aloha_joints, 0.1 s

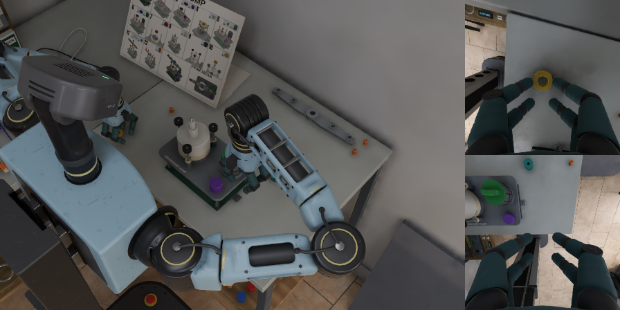R joints 95 51 -76 129 -76 102 -10, 342 -145 260, 0 0 -100, -1 -100 0, 29, tips 18 -22 131, 19 23 131, -19 23 131, -19 -23 131. L joints 102 88 -131 127 -109 66 55, 327 343 25, 0 0 -100, 98 20 0, 28, tips 19 22 131, 19 -22 131, -19 -20 130, -19 18 130. Torso joints 749. Base. Camera -145 -567 1230, 43 41 -81, 68 -73 0
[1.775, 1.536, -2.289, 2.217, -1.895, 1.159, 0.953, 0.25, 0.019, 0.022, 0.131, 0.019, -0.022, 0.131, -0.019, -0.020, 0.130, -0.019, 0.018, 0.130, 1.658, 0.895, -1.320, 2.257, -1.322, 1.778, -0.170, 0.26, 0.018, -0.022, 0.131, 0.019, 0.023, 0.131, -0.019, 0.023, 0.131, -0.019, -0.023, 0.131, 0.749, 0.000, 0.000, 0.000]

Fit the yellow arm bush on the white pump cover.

[1.793, 1.553, -2.270, 2.238, -1.879, 1.196, 0.939, 0.12, 0.019, 0.020, 0.131, 0.019, -0.018, 0.131, -0.019, -0.020, 0.131, -0.019, 0.018, 0.130, 1.658, 0.895, -1.320, 2.258, -1.322, 1.778, -0.169, 0.26, 0.018, -0.023, 0.131, 0.019, 0.023, 0.131, -0.019, 0.022, 0.131, -0.019, -0.023, 0.131, 0.749, 0.000, 0.000, -0.001]
